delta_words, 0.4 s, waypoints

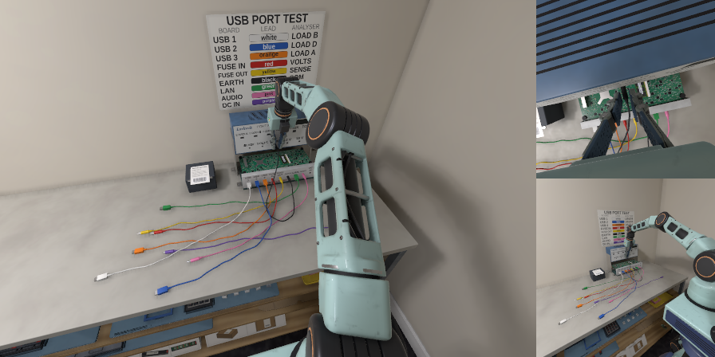R 37 536 814, -8 95 31, 97 1 24, 18. Base. Camera 1555, 0 67 74, 100 0 0

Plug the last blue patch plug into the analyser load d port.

R left 15 up 30 near 35 ccw 4
